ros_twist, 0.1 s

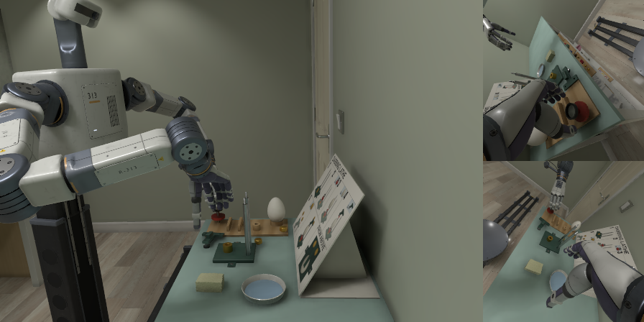R 532 -203 1032, 0 0 -100, -2 100 0, 96, tips 15 -12 123, 21 106 124, 4 106 125, -13 107 122, -28 104 102. L 377 231 886, 33 7 -94, -20 98 0, 66, tips 15 -7 125, 21 -87 125, 4 -87 125, -12 -88 122, -27 -90 109. Base. Camera 853 -913 1340, -30 93 -24, 95 29 -6

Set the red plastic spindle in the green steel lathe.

right_twist: {linear: {x: 0.000, y: 0.000, z: 0.000}, angular: {x: 0.00, y: 0.00, z: 0.00}}
right_gripper: {position: 0.096}
right_thumb: {thumb_x: 0.000, thumb_y: 0.000, thumb_z: 0.000}
right_index: {index_x: 0.000, index_y: 0.000, index_z: 0.000}
right_middle: {middle_x: 0.000, middle_y: 0.000, middle_z: 0.000}
right_ring: {ring_x: 0.000, ring_y: 0.000, ring_z: 0.000}
right_little: {little_x: 0.000, little_y: 0.000, little_z: 0.000}
left_twist: {linear: {x: -0.003, y: -0.002, z: -0.094}, angular: {x: 0.00, y: 0.00, z: 0.00}}
left_gripper: {position: 0.066}
left_thumb: {thumb_x: 0.000, thumb_y: 0.000, thumb_z: 0.000}
left_index: {index_x: 0.000, index_y: 0.000, index_z: 0.000}
left_middle: {middle_x: 0.000, middle_y: 0.000, middle_z: 0.000}
left_ring: {ring_x: 0.000, ring_y: 0.000, ring_z: 0.000}
left_little: {little_x: 0.000, little_y: 0.000, little_z: 0.000}
cmd_vel: {linear: {x: 0.000, y: 0.000}, angular: {z: 0.00}}
